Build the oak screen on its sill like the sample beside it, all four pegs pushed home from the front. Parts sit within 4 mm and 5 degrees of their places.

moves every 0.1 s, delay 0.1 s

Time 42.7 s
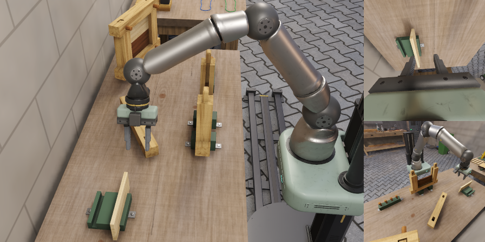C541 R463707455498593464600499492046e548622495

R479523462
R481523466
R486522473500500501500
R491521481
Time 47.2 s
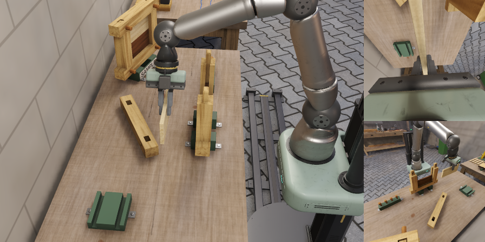C541 R486685477497593464600500492012e573608499

R526473536
R526474536
R527475537
R527476537
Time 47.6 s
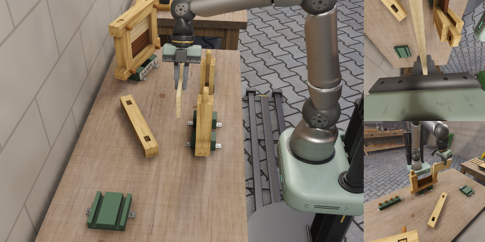C541 R497673493497593464600500492012e586604499

R526476537
R526477537
R526479536
R525482534
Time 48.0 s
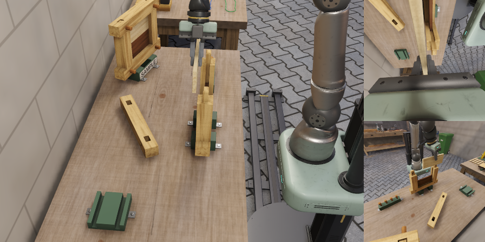C541 R509663509497593464600500492012e594602498

R520493528
R515503521
R508509512
R503510505
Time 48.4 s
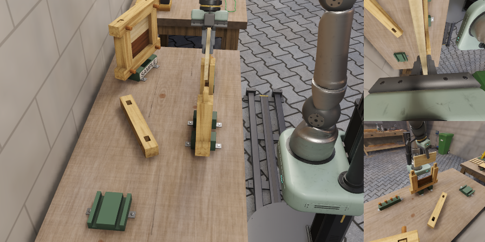C541 R517661521497593464600500492012e598602498

hold
R500502500
hold
hold
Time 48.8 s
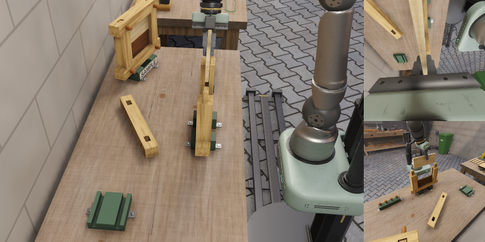C541 R517663521497593464600500492012e598602498

R500507499
R499516499
R499522500
R500525500
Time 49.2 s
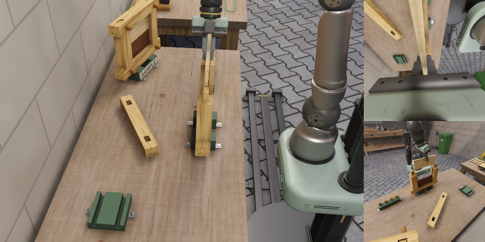C541 R517669521497593464600500492012e597602499

R501521500
R500515500
R500510500
R500510500
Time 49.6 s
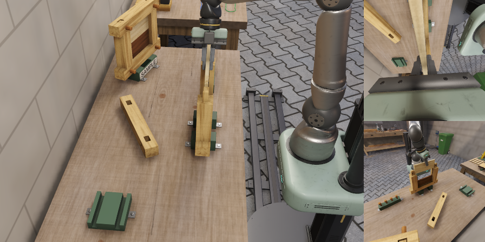C541 R517677521497593464600500492012e596602499

R500516500
R500523501
R500528500
R500530500
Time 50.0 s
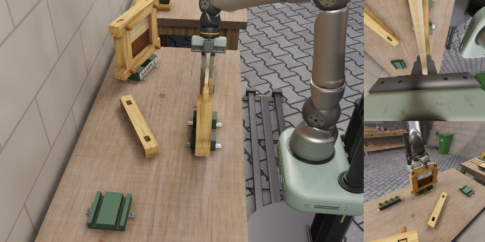C541 R517685521497593464600500492012e595602500

R500526500
R500520500
R500513500
R500507500
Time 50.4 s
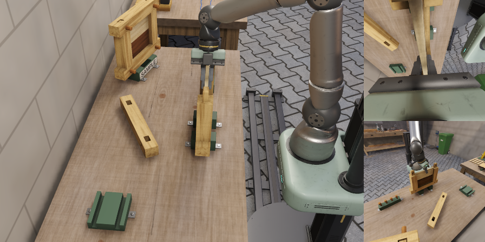C541 R517696521497593464600500492012e591603502

R500503500
hold
hold
R501501500500500500524
hold
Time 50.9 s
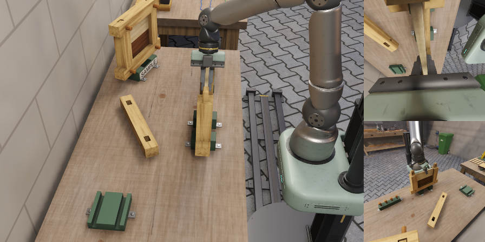C541 R517697521497593464600500492012e590603503

hold
hold
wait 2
R500491500
R499481500
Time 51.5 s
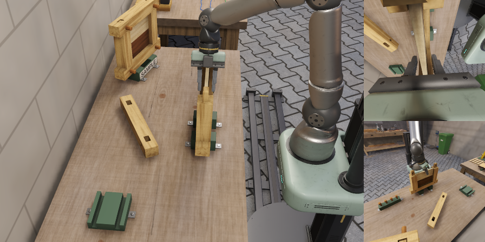C541 R517697521497593464600500492036e591603503

R499468500
R496461501501500500500
R484468504505497501500
R469484506510493502500
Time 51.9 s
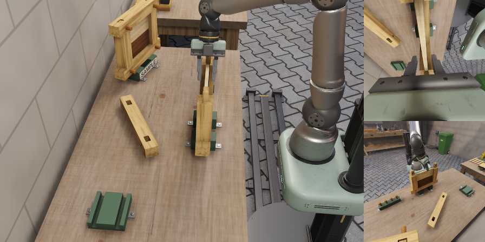C541 R517684521497594465600500492036e594602500

R460503508513491502500
R457517509515491502540
R456526510515491502500
R457529509515491503500
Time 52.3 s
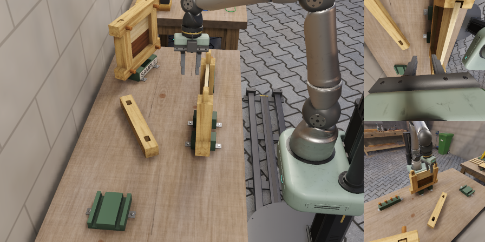C541 R501684524498598482600503504044e584605503

R458532509514491503500e466513509
R460534509514492502500e465515508
R461536509513492502500
R462536507513492503500
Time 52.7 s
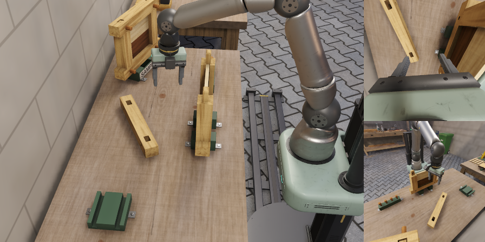C541 R482697528496600503598504518076e568611507

R463536508513492503500
R464537509513492502500
R465537508512493502500
R469536507510494502500
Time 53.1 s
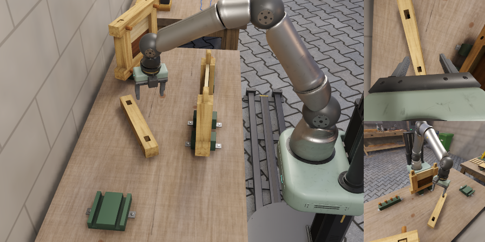C541 R464715532491597523595501532076e549622506

R477532506508495502500
R485528505505496502500
R492520502503498501500
R497514502
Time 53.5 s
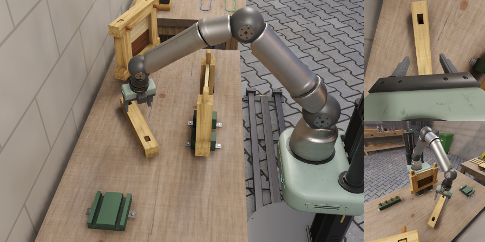C541 R455727534487594531592500538076e541629504

hold
R501502500
hold
hold
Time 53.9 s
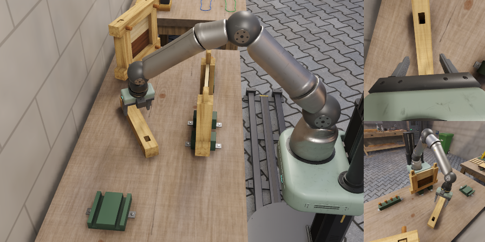C541 R454731534487594533592500539076e539630504

R500509501
R499518501
R499526501
R499530502
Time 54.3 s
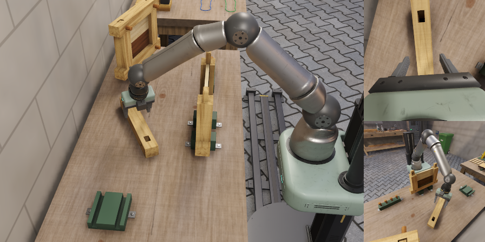C541 R454735534487594532592500539076e538632504

R500529502
R500523502
R500516501
R500511501
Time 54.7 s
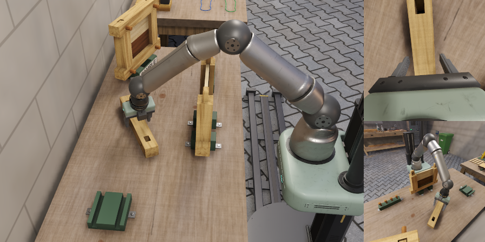C541 R454748535487594532592500539076e532639504

R500504500
R500501500
R500500500500500500460
R500500500500500500460
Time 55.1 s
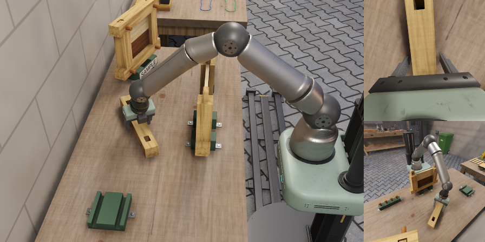C541 R454749535487594532592500539076e532639503

R500500500500500500460
R500500500500500500490
R500500500500500500490
R500500500500500500490
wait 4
R500491500e504495504
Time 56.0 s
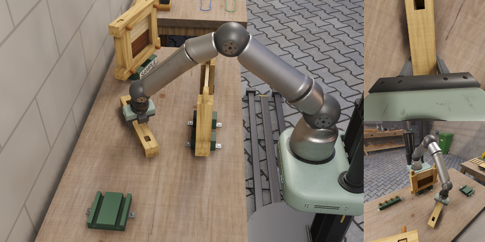C541 R454749535487594532592500539050e532639503

R500481500
R501465501
R504454499500501501500
R511448498500503501500
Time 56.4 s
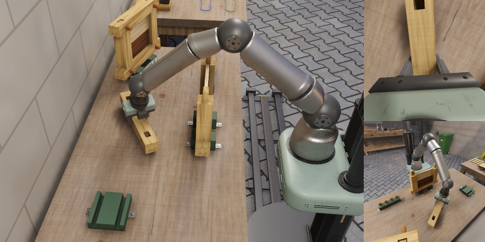C541 R454742535487594532592500539050e535635505

R518450497500504500500
R523452497500505499500
R526452496500505499500
R527453496500506500500
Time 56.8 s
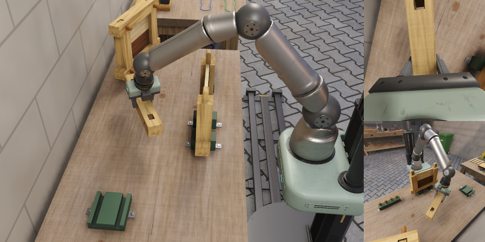C541 R461720534488594533594500533050e547623503

R529455496500506500500
R530456496501506500500
R532456496501507500500
R533457495500508500500
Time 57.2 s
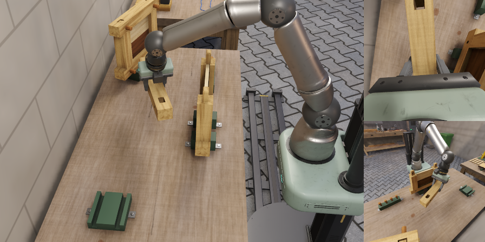C541 R475698532491593534597500524050e566610498

R534458495500508500500
R536460495500507499500
R537462495500508499500
R540464495500509500500
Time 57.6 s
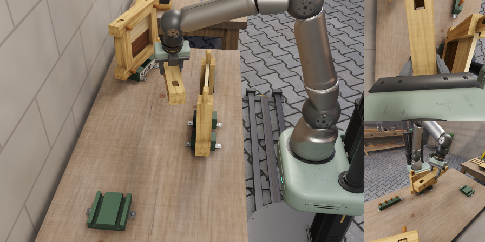C541 R491681530496594535599500512050e582604496

R541466494500509500500
R544472494500509500500
R543480494500509499500
R534495495500508499500
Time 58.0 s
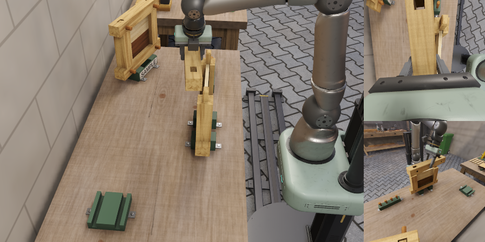C541 R509668528500594535600501498050e600601494

R522509496500505500500
R510514498500502500500
R504510499
R500505500
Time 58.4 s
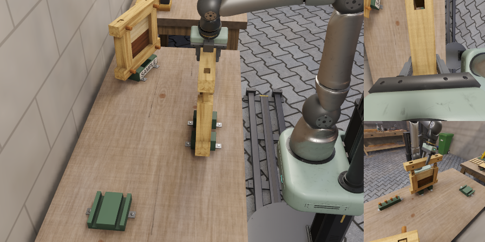C541 R518671527502594535600500492050e605601494

hold
hold
hold
R500503499
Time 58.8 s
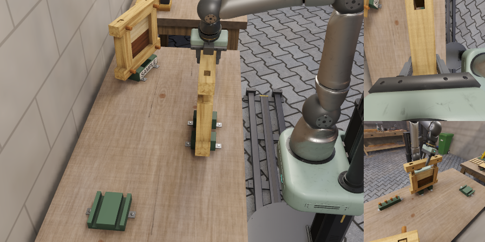C541 R518672527503594535600500492050e604601494

R500507499500501500500
R500508500
R500508500
R500511500
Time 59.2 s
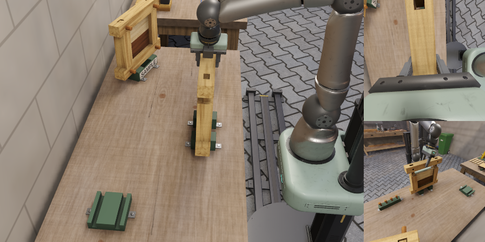C541 R518676527503594535600500491050e604601494

R500515500
R500517500
R500516500
R500512500
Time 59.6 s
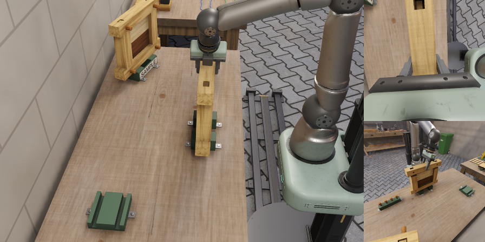C541 R518683527503594535600500491050e602601494

R500507500
hold
hold
hold
R500501500500500500522
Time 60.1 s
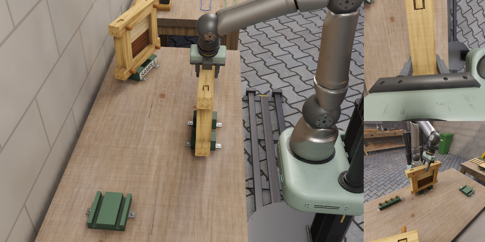C541 R518686527503594535600500491050e600601494

hold
hold
hold
hold
hold
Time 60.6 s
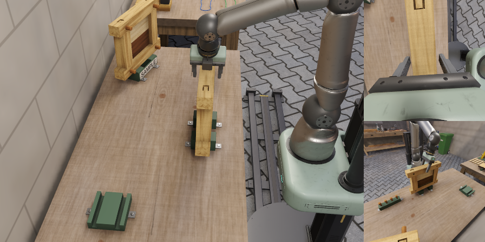C541 R518686527503594535600500491072e600601494

R500491498
R500481496
R500469494
R499462493
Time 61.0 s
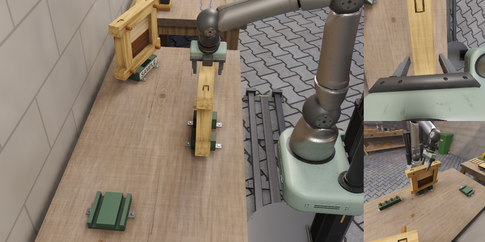C541 R518680526503594535600500491072e602601494

R500463495
R500468498
R500477500
R500486500
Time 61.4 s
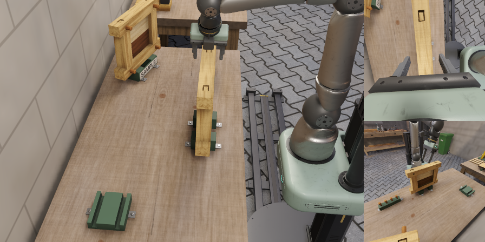C541 R518664524503594535600500491072e605601493

R500493500
hold
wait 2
B500498503
B500494507
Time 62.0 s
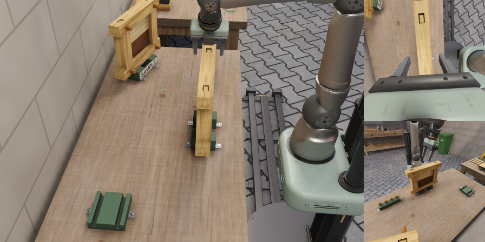C541 R518662524503594535600500491072e605601493

B500490513
B500486518
B500482523
B499478528
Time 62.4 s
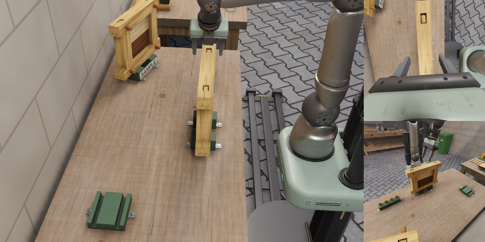C541 R517662524502594535600500496072e606601499

B498473533
B498469538
B497465543
B495461547
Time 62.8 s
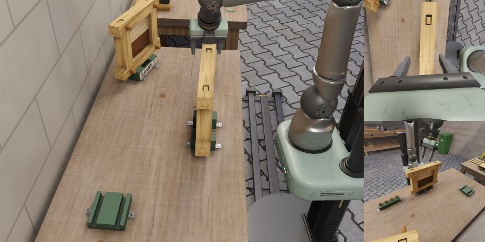C541 R515662526498594535600500506072e607601511

B492456550
B490452553
B488449557
B484446560
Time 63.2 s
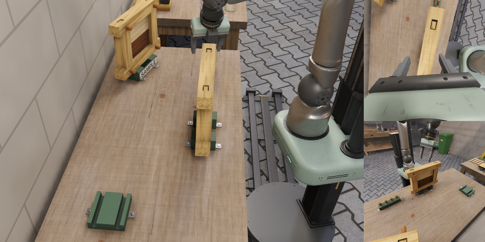C541 R516662529492594534598500522072e609601530

B480443563
B476441566
B473440568
B469439569
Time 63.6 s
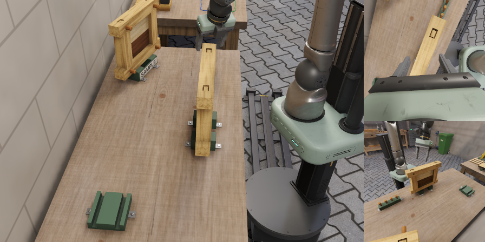C541 R520662536486594532591500541072e612601555

B463439570
B460440571
B457442572
B453445572
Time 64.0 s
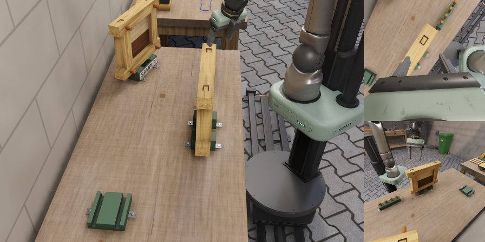C541 R530662545479594528580500560072e616601585

B451448571
B449451570
B447455569
B446459568
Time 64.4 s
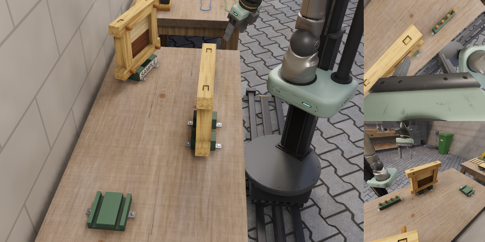C541 R542662556474594524567500574072e620601607

B447464566
B448469564
B449473561
B451476558
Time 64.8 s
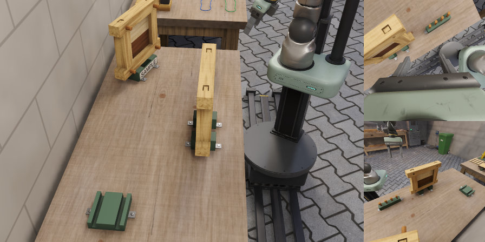C541 R559662568470594518551500586072e624601634

B454480555
B458485551
B461488548
B465490544
